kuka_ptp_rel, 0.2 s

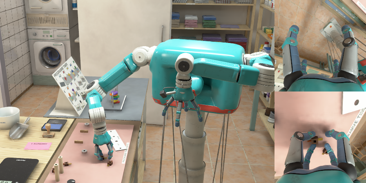R joints 10 51 -24 108 -121 91 142, 342 -355 27, -5 13 -99, 34 93 10, 39, tips 0 -26 124, 26 0 123, 0 27 123, -26 0 123. L joints 93 29 -66 91 -83 98 -8, 419 24 330, 0 0 -100, 0 -100 0, 126, tips 0 73 123, 73 0 123, 0 -73 123, -73 0 123. Torso joints 585. Base. Camera 1638 296 902, -87 -33 -35, -35 94 0

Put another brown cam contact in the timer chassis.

R: GRIP(29.5)
R: SET_thumb({thumb_x 0.0, thumb_y 2.7, thumb_z 0.0})
R: SET_index({index_x -2.0, index_y 0.0, index_z 0.1})
R: SET_middle({middle_x 0.0, middle_y -2.0, middle_z 0.0})
R: SET_ring({ring_x 0.7, ring_y 0.0, ring_z 0.1})
